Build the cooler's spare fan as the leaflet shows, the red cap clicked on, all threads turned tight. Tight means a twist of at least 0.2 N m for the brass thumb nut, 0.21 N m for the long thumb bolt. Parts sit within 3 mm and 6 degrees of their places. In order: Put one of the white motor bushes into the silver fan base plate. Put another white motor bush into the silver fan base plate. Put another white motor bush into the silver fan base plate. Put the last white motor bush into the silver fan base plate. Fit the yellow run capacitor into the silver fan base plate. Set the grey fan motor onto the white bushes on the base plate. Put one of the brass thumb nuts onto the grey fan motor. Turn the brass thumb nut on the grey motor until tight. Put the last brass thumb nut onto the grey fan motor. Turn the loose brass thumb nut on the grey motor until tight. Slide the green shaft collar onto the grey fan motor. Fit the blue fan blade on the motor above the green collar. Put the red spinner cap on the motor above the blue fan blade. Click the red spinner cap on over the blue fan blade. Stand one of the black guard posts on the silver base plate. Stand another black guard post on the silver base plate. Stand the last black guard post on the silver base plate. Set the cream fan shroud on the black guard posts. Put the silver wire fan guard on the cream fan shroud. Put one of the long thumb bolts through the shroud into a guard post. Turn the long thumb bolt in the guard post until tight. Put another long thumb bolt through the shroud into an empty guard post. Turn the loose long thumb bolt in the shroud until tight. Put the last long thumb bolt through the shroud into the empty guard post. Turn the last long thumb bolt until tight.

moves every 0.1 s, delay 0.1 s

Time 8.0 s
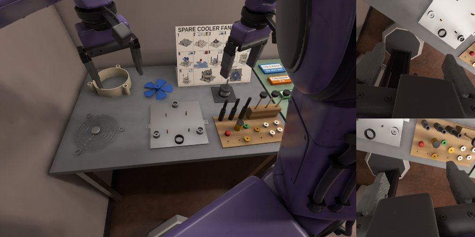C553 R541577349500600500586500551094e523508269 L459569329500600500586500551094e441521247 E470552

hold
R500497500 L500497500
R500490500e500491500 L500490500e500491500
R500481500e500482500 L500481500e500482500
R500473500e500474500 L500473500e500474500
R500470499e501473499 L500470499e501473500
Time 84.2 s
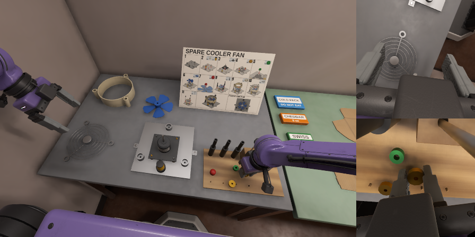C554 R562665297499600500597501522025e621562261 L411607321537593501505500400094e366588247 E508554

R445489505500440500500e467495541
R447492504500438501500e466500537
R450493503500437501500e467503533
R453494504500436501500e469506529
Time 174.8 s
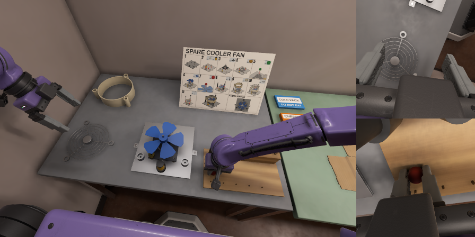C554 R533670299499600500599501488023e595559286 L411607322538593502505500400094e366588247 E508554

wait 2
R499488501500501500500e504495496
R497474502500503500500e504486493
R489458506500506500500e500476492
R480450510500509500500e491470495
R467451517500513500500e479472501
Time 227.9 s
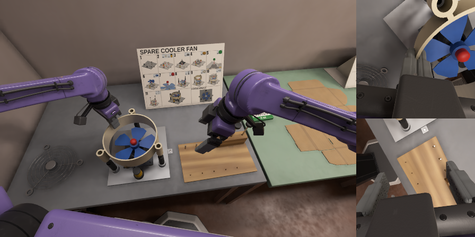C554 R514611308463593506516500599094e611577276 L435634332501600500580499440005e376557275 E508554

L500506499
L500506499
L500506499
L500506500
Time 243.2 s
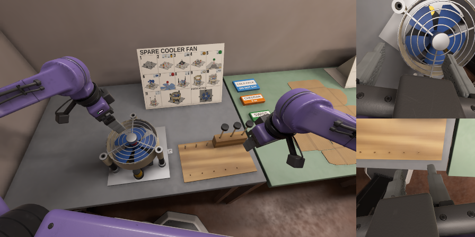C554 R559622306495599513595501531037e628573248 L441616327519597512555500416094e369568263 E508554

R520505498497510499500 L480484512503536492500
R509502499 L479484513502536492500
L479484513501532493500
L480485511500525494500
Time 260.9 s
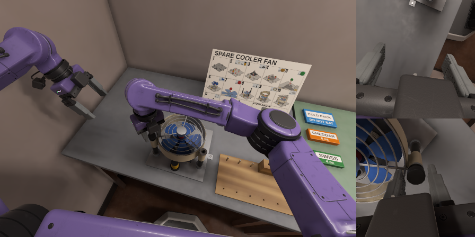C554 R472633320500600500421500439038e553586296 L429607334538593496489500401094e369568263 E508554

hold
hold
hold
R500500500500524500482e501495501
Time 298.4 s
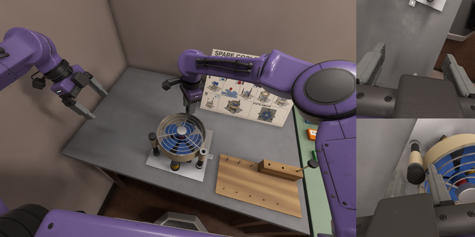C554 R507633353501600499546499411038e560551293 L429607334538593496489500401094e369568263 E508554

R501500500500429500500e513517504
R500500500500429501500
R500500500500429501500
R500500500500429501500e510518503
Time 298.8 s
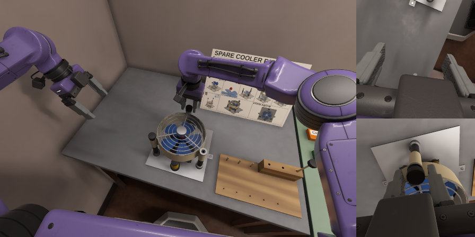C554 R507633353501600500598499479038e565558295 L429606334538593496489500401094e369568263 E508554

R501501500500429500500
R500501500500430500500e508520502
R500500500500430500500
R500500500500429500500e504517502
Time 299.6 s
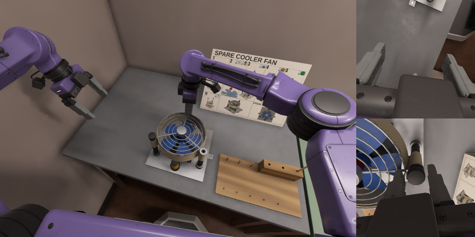C554 R507633353500600500503500600038e569570297 L429606334538593496489500401094e369568263 E508554

R500500500501429500500
R500500499500429500500e502516499
R500500499500429500500
R500501499500429500500e499517500
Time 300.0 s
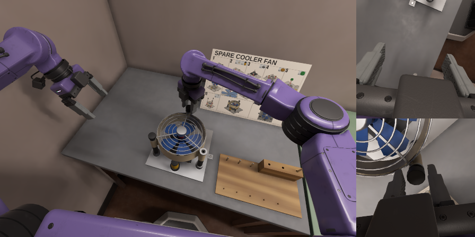C554 R507632353500600500425500566038e570575297 L429606334538593496489500401094e369568263 E508554

R500500500500429500500
R500500500500430500500e498517499
R500500500500430500500
R500500500500429500500e498516498
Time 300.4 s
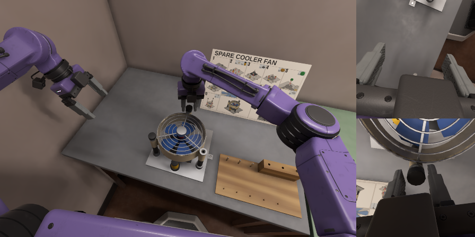C554 R507633353500600500401500484038e569581296 L429607334538593496489500401094e369568263 E508554

R500500500500429500500e497515498
R500500500500432500500e496519497
R501500500500446500500
R500500500500462500500
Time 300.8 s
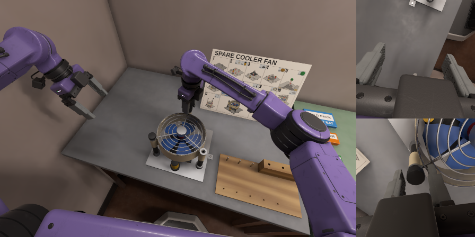C554 R507633353500600500448500414038e568587296 L429606334538593496489500401094e369568263 E508554

R500500500500473500500
R500500499500477500500e497510498
R499499499500477500500e486530494
R498499499500478500500e467553486
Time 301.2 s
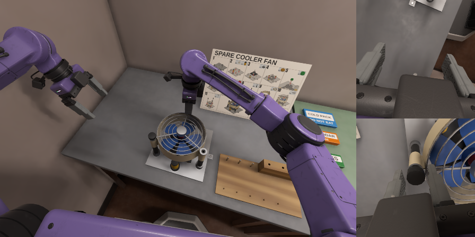C554 R507633353500600500488500401038e568589296 L429606334538593496489500401094e369568263 E508554

R500501500500484500500e463551485
R502503501500492500500
hold
hold
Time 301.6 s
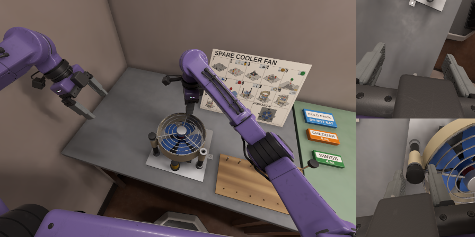C554 R507633353500600499510499400038e558605291 L429607334538593496489500401094e369568263 E508554

hold
R500499499500524500482e515485506
R499499499500549500500e524473510
R501499500500567499500
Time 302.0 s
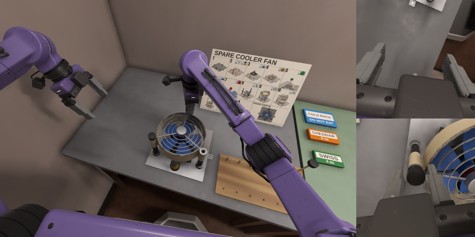C554 R507633353500600500504500400030e558604292 L429606334537593496489500401094e368568263 E508554

R501499499500571500500e514480506
R501499499500571500500
R501499499500571500500e507489503
R501499499500571500504
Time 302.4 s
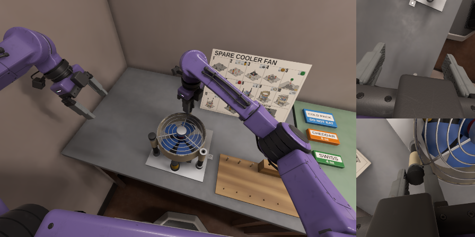C554 R507633353500600500428500430027e565596294 L429607334538593496489500401094e369568263 E508554

R501499499500571500500e506489502
R500499499500571500500e505489502
R500499499500571500500
R500499499500571500500e504488502
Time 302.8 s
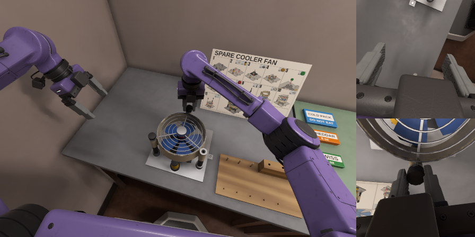C554 R507633353500600500401500510027e567592295 L429606334538593496489500401094e369568263 E508554

R500500499500571500500
R500500499500571500500e504488501
R500500499500571500500
R500500499500571500500e503488501
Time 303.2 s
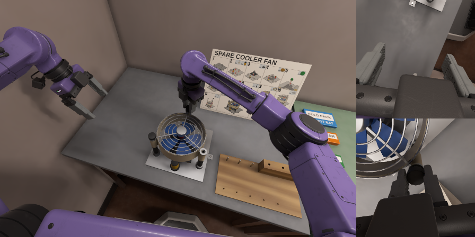C554 R507633353500600500444500583027e569587296 L429606334537593496489500401094e368568263 E508554

R500500499500571500500
R500500499500570500500e503488500
R500500500500570500500
R500500500500570500500e501489500
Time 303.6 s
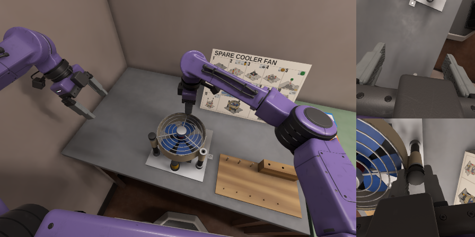C554 R507633353500600500528500596027e569581296 L429606334538593496489500401094e369568263 E508554

R500500500500571500500
R500500500500571500500e501487500
R500500500500571500500
R500500500500571500500e499485500
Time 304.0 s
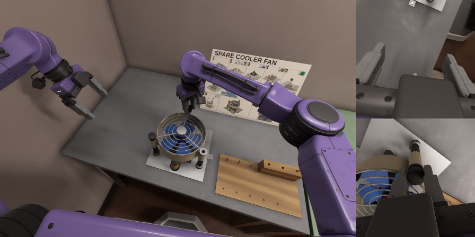C554 R507633353500600500592500540027e569576297 L429607334538593496489500401094e369568263 E508554

R500500500500571500500e498484500
R500500500500570500500e499486499
R501500500500570500500
R501500500500570500500e498485499
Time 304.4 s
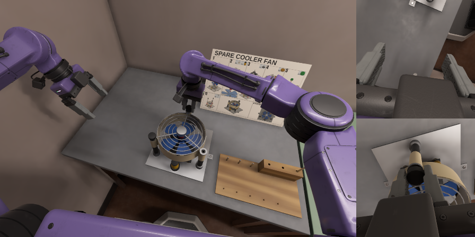C554 R507633353500600500589500455027e569571297 L429606334538593496489500401094e369568263 E508554

R501500500500569500500
R501500500500561500500
R500500499500552499500
R500500499500545499500e485468495
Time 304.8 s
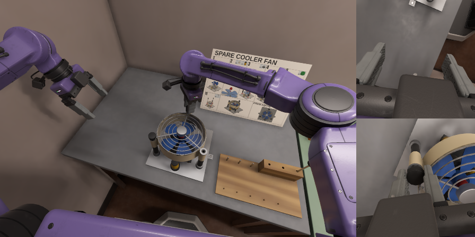C554 R507633353500600500526500404027e568565296 L429606334538593496489500401094e369568263 E508554

R501500499500533499500e483467494
R501500499500518500500
hold
hold
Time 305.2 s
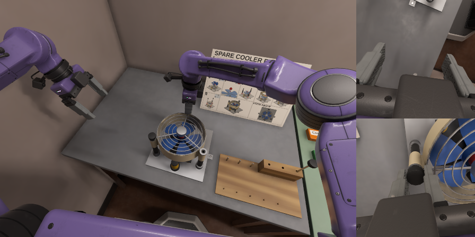C554 R507633353500600500483500402027e564555295 L429607334538593496489500401094e369568263 E508554

hold
R501500499500500500500
hold
hold
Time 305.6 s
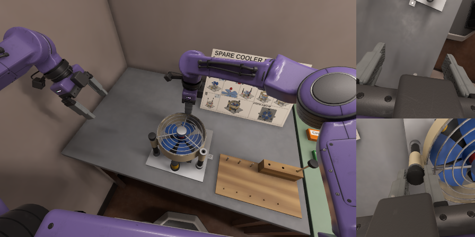C554 R507633353500600500482500402027e563555294 L429607334538593496489500401094e369568263 E508554

hold
hold
R501500499500474499511e498499500
R501500499500450499500
R500499499500432500500
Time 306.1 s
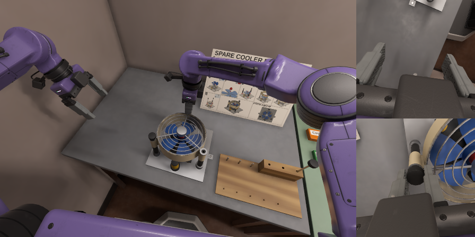C554 R507633353500600500487500401032e563555294 L429607334538593496489500401094e369568263 E508554

R500499500500430500500e510516503
R500500501500430500500
R500501500500430500500e510520503
R500500500500430500500
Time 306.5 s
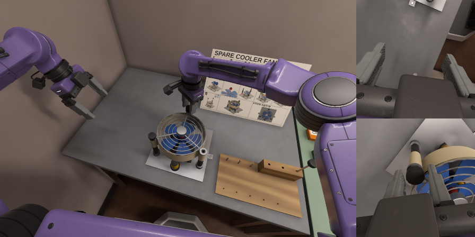C554 R507633353500600500566500425038e565559295 L429606334538593496489500401094e369568263 E508554

R500500500500430500500e507520503
R501500500500430500500
R501500500500430500500e506519502
R500500500500430500500
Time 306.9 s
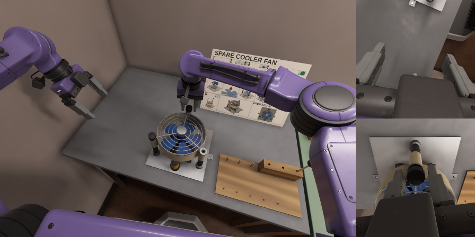C554 R507633353500600500600500501038e568565296 L429606334538593496489500401094e369568263 E508554

R500500500500430500500e502518502
R500500500500430500500
R500500500500430500500e503518500
R500500500500429500500
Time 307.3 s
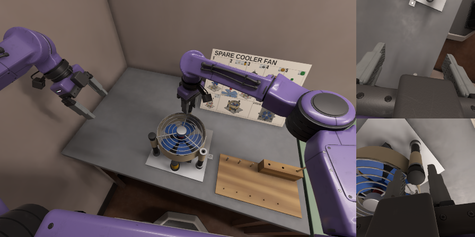C554 R507633353500600500564500577038e569571297 L429606334538593496489500401094e369568263 E508554

R500501500500429500500e501517499
R500500500500430500500
R500500500501430500500e500517500
R500499499501430500500
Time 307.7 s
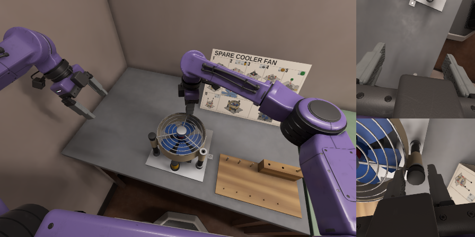C554 R507633353500600500481500598038e570577297 L429606334538593496489500401094e369568263 E508554

R500501499500430500500e500518498
R500500500500430500500
R500500500500430500500e497516499
R500500500500430500500
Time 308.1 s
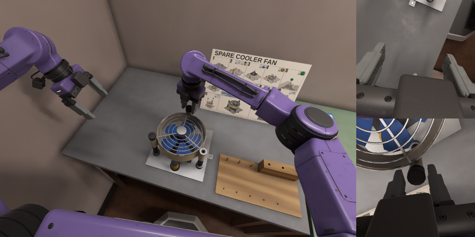C554 R507633353500600500413500550038e569582296 L429606334538593496489500401094e369568263 E508554

R500500499500430500500e498514498
R500500500500430500500
R500500500500430500500e495515498
R500500500500430500500
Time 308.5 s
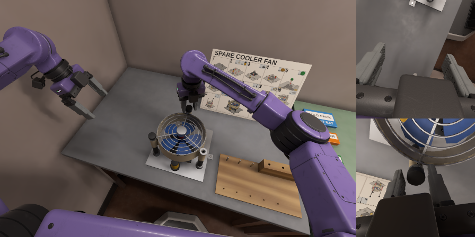C554 R507633353500600500406500466038e568587296 L429606334538593496489500401094e369568263 E508554

R500500500500432500500e494517497
R500500500500446500500
R500500500500462500500e495511498
R501500500500474500500
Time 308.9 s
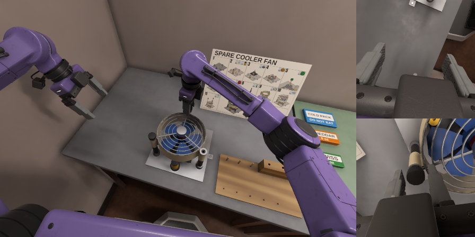C554 R507633353500600500461500408038e566592295 L429606334538593496489500401094e369568263 E508554

R500500500500477500500
R500500500500478500500e497507498
R499499499500478500500e484526493
R500500499500484500500e479533491
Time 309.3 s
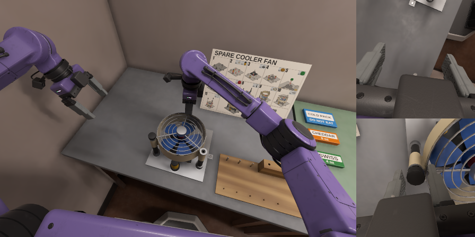C554 R507633353500600500492500400038e566594295 L429606334538593496489500401094e369568263 E508554

hold
R501501501500498500500
hold
hold
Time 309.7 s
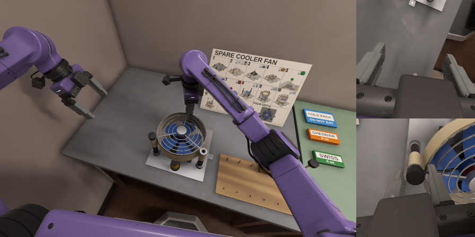C554 R507633353500600500506500400038e561602292 L429606334538593496489500401094e369568263 E508554

R500500499500524500482e508491503
R500500499500548500500
R501500500500567500500e513485504
R500500499500570500500e508489503
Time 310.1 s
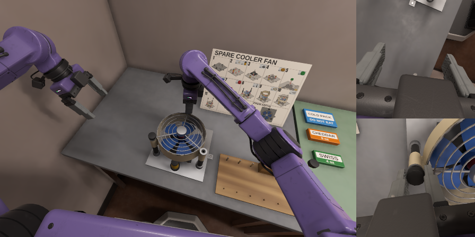C554 R507633353500600500482500402027e562599293 L429606334538593496489500401094e369568263 E508554

R500500499500571500500e506491502
R500500499500570500500
R500500499500570500504e506489503
R500500499500570500500
